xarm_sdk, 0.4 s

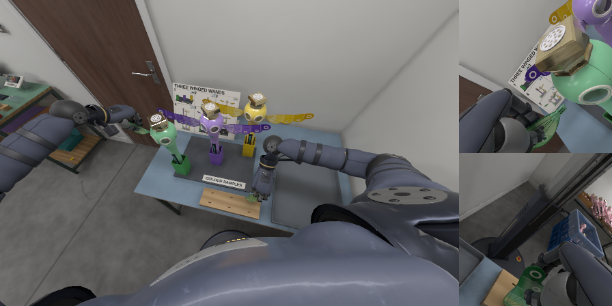R 280 -205 179, -2 8 -100, -87 49 5, 11, tips 15 33 125, 24 59 126, 7 59 125, -10 40 66, -21 40 59. L 632 227 343, 18 4 -98, -72 69 -11, 0, tips 16 -44 123, 20 -55 125, 4 -51 125, -13 -47 121, -28 -51 109. Base. Head -16 57. Camera 118 -19 810, 52 -15 -84, -28 -96 0
right.set_servo_cartesian([279.9, -204.7, 178.7, 177.0, 3.3, -119.5])
right.set_gripper_position(98)
right.move_thumb(15.1, 33.1, 124.5)
right.move_index(23.9, 59.3, 125.5)
right.move_middle(6.6, 59.0, 125.4)
right.move_ring(-9.9, 40.4, 65.8)
right.move_little(-21.1, 39.5, 59.1)
left.set_servo_cartesian([632.0, 226.8, 342.5, -173.7, 8.8, -132.9])
left.set_gripper_position(0)
left.move_thumb(15.6, -43.7, 123.5)
left.move_index(20.4, -55.1, 125.2)
left.move_middle(4.2, -51.2, 124.6)
left.move_ring(-12.5, -47.3, 120.9)
left.move_little(-27.8, -51.4, 109.2)
base.move(0.0, 0.0, 0.0)
head.move(-16.0, 57.0)

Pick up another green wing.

right.set_servo_cartesian([280.1, -204.7, 172.6, 177.2, 3.4, -119.4])
right.set_gripper_position(0)
right.move_thumb(15.2, 41.2, 124.5)
right.move_index(24.0, 50.0, 125.7)
right.move_middle(6.6, 49.9, 125.5)
right.move_ring(-10.0, 40.4, 65.6)
right.move_little(-20.8, 39.6, 59.3)
left.set_servo_cartesian([631.8, 226.9, 342.6, -173.7, 8.8, -132.9])
left.move_thumb(15.0, -74.8, 106.5)
left.move_index(19.5, -32.1, 113.4)
left.move_middle(4.8, -42.4, 119.9)
left.move_ring(-11.3, -44.2, 119.1)
left.move_little(-27.9, -51.3, 109.2)
base.move(-0.1, -0.1, 0.0)
